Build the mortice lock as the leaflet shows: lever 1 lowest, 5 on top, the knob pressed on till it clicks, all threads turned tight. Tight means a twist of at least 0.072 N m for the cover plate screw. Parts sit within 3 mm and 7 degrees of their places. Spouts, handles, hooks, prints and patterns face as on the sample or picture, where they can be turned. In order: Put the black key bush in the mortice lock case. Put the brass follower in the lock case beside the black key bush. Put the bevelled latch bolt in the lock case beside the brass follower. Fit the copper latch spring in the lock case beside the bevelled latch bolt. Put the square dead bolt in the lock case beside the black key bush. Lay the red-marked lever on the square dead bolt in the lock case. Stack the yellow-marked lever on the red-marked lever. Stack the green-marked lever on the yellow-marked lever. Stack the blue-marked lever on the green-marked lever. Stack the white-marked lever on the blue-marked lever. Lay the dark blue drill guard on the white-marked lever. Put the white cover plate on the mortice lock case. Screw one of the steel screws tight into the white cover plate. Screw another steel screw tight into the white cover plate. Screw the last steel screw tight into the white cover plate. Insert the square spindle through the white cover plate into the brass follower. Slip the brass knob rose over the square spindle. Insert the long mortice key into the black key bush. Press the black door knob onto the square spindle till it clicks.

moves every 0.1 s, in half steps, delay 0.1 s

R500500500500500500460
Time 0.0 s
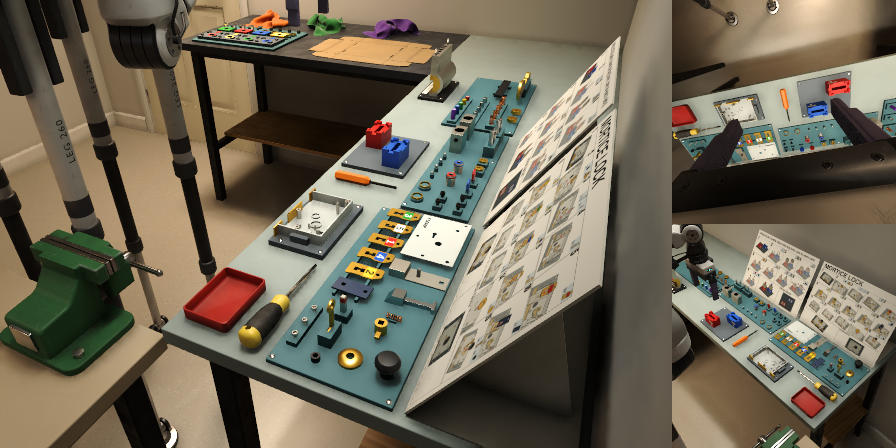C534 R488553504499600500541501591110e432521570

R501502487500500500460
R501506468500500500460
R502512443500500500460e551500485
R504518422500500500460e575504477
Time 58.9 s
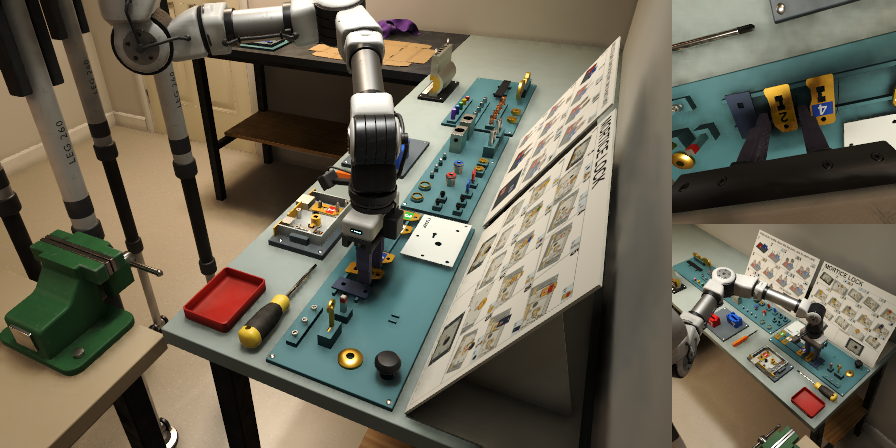C534 R513631407499600501543499590035e502549494

hold
hold
hold
R499494504
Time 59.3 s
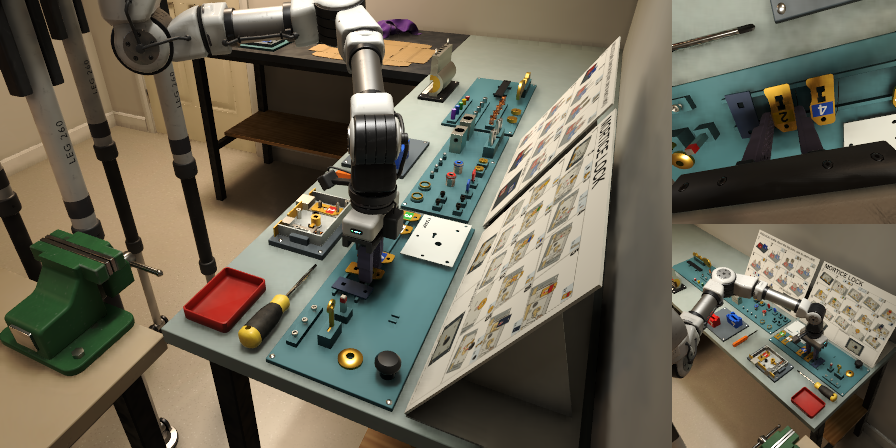C534 R513631407499600501543499590027e502549494

R496484509
R490478526
R481478550
R472478575
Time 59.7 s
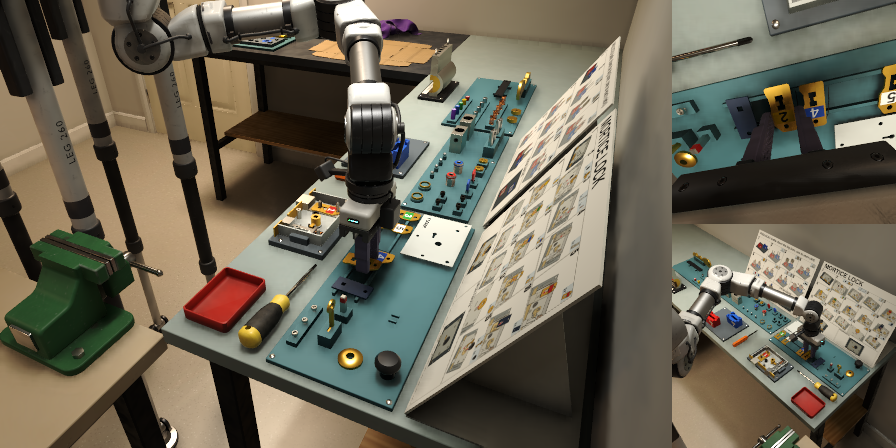C534 R511627411499600501543499590027e502547497

R464478595
R460482611500500500500
R458484617
R458488610
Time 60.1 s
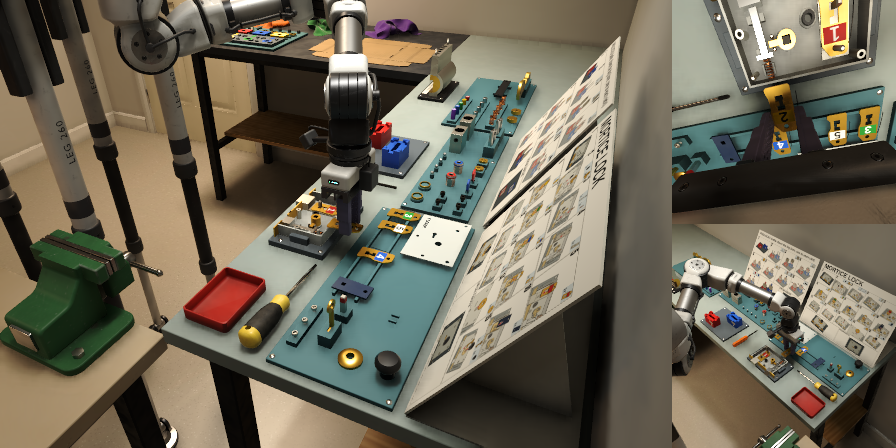C534 R504623432500600500543500590027e497542517

R464494595
R472502573
R482510549
R489512528
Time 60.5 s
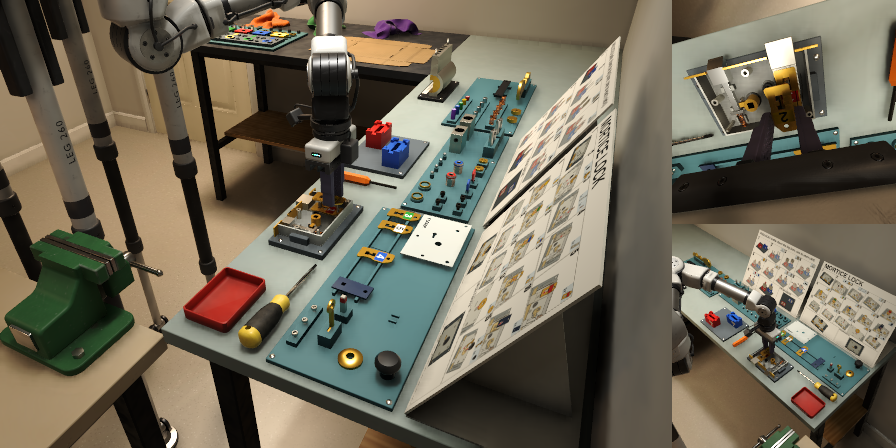C534 R497622451500600500543500590027e487538537

hold
R499502502
hold
hold
R503504499
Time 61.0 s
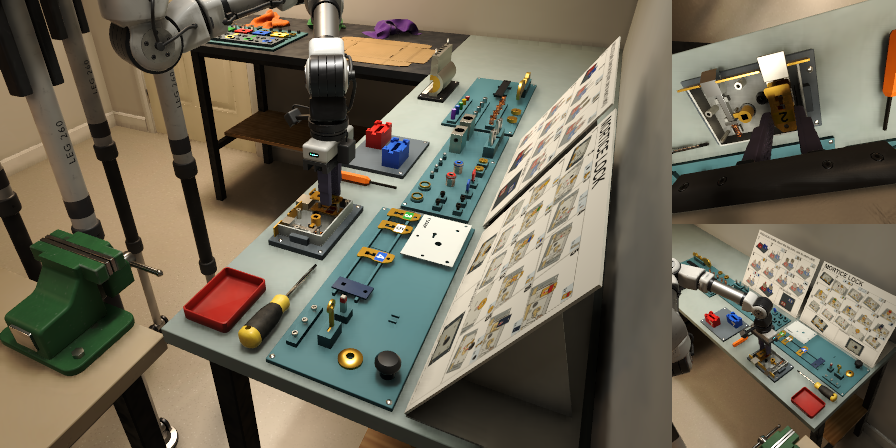C534 R496623453499600501543500590027e485538540

R503508499
R502510501
R500510500
R500514500
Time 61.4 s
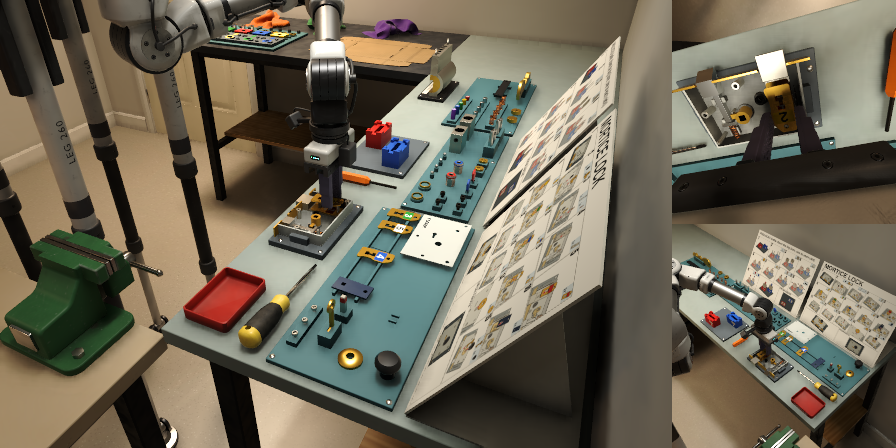C534 R497625453499600501543500590027e486539539

R500518500
R500518500
R500516500
hold
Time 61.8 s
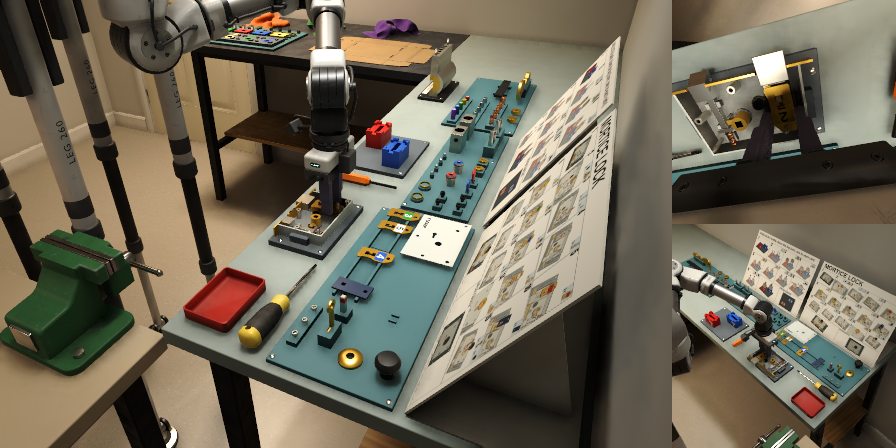C534 R497629453499600501543500590027e486541539

hold
hold
R500502500500500500510
R500502500500500500504
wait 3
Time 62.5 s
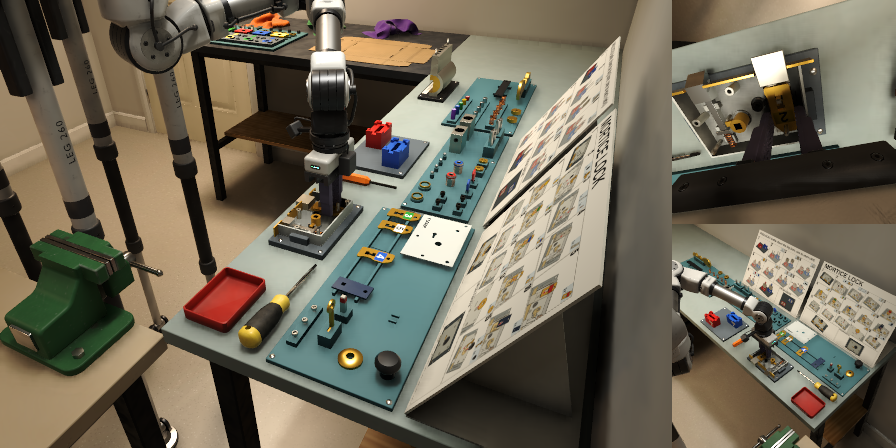C534 R497629453499600500543500590031e487542539

hold
R502490501
R500474500
R504464500
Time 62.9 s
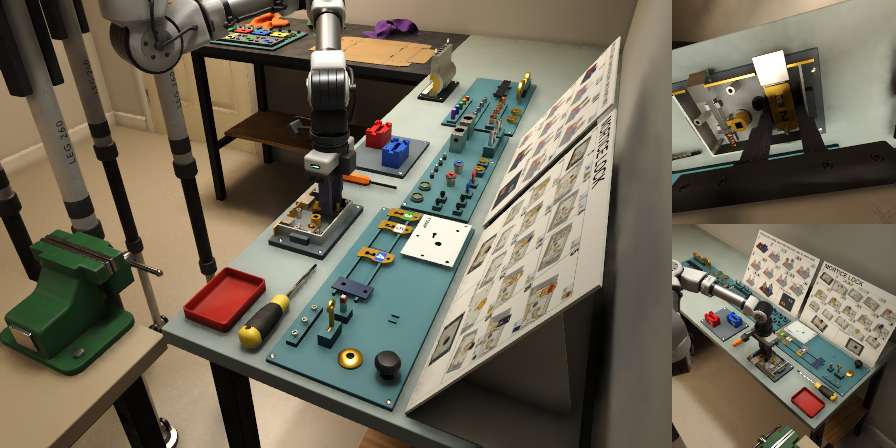C534 R497628453499600500543500590031e487541539

R511466500
R531476497
R556488493
R583496489
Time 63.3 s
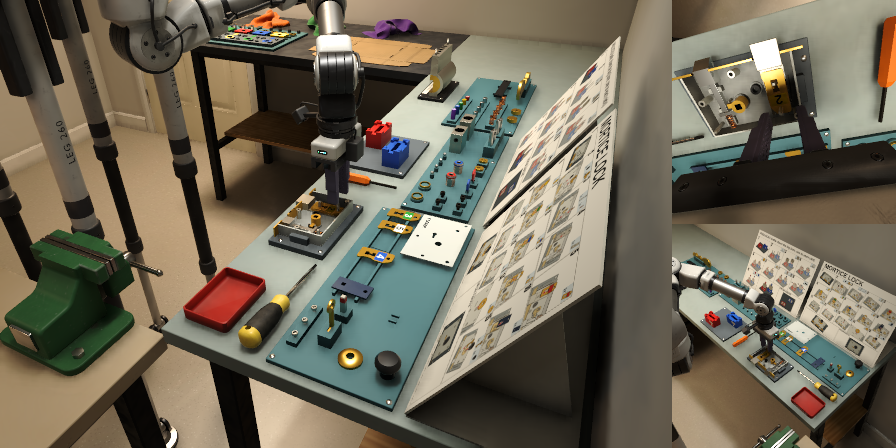C534 R502622453499600501543500590031e486538539

R606504487
R609510488
R600516489
R578520491
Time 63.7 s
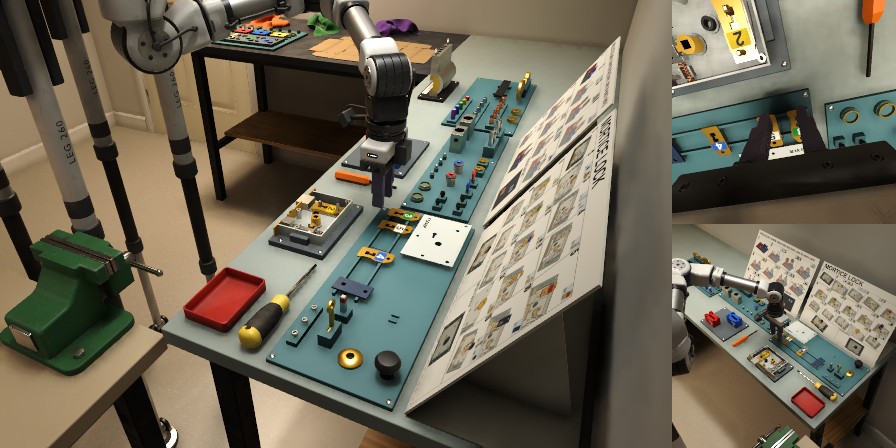C534 R523623450499600501543500590031e490541533

R552522494
R529518496
hold
hold
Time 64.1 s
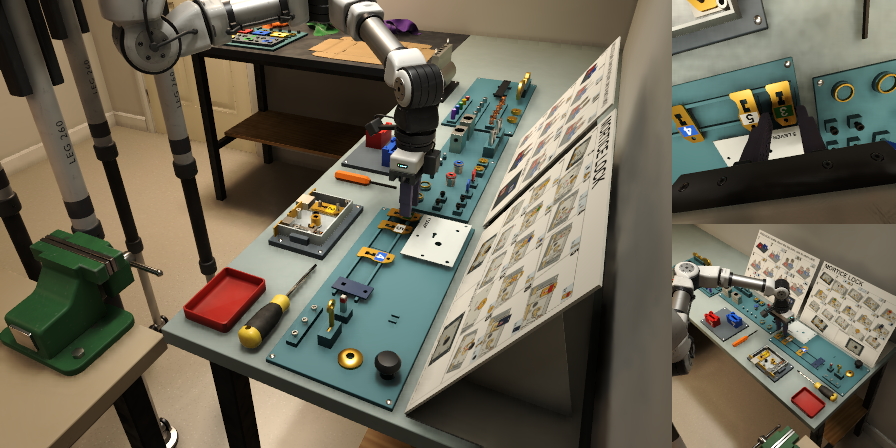C534 R533627448499600501543500590031e494546527

R500500500
hold
R500504500500500500504
R498512499
R498516499
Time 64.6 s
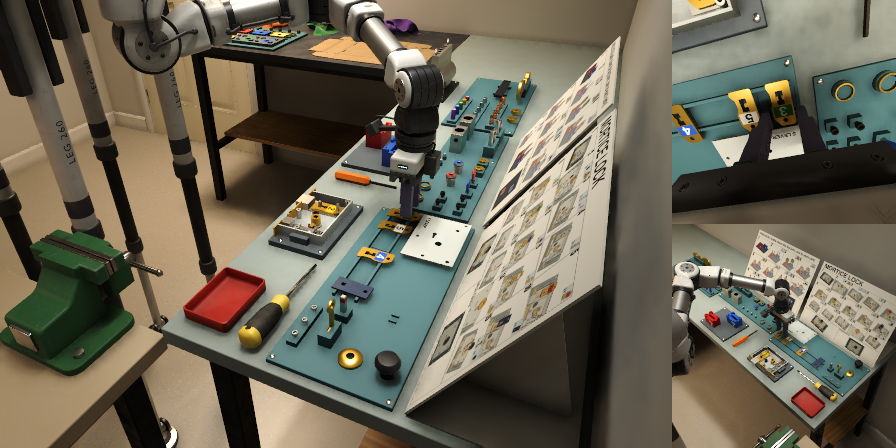C534 R533627448499600501543500590031e494546527

R500516500
R502512501
hold
hold
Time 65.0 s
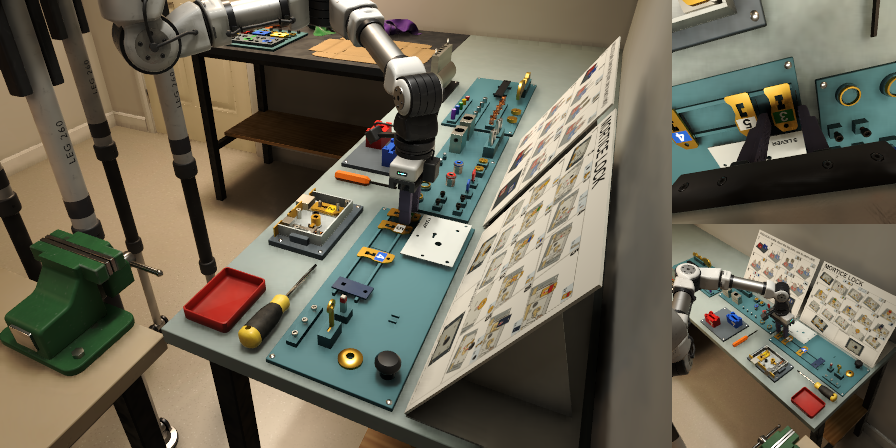C534 R533631448499600501543500590035e494548527

R500500500500500500465
hold
hold
hold
R498498499
